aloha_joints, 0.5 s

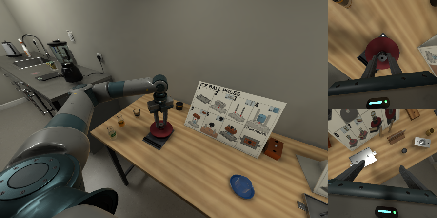R joints 58 89 -38 134 -97 101 79, 427 -504 212, 28 -20 -94, -59 -81 0, 128. L joints 74 59 -73 114 -96 97 111, 541 336 76, 0 0 -100, 84 -55 0, 38. Torso joints 721. Base. Head 33 38. Camera 127 47 579, 66 43 -61, 54 -84 0
[1.300, 1.022, -1.267, 1.992, -1.673, 1.685, 1.935, 0.30, 1.012, 1.550, -0.660, 2.346, -1.685, 1.768, 1.376, 1.00, 0.721, 0.000, 0.000, 0.000, 0.576, 0.656]

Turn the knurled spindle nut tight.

[1.294, 1.019, -1.256, 1.992, -1.677, 1.695, 2.713, 0.00, 1.012, 1.550, -0.660, 2.345, -1.685, 1.769, 1.376, 1.00, 0.721, 0.000, 0.000, 0.000, 0.576, 0.656]
